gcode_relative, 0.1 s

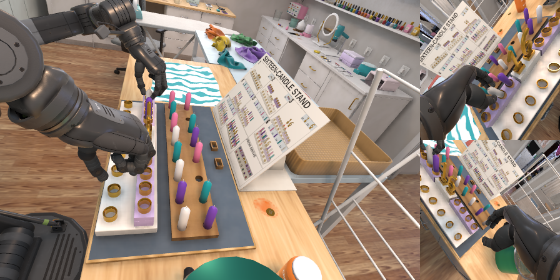R 449 -245 217, 0 0 -100, 90 43 0, 29, tips 15 25 124, 24 69 125, 7 69 125, -10 40 66, -21 39 59. L 490 139 141, -1 -2 -100, -91 41 0, 18, tips 14 -30 125, 24 -63 126, 6 -63 125, -10 -43 56, -22 -42 51. Base. Camera 492 -510 508, 26 74 -62, 96 -17 20

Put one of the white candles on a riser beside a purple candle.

T1 G91 G1 X0.0 Y0.0 Z0.0 A0.0 B0.0 C0.0 S29.4
T2 G91 G1 X2.1 Y1.4 Z6.8 A0.0 B0.0 C0.0 S27.9
T2 M100 (ring) 0.0 0.0 1.0
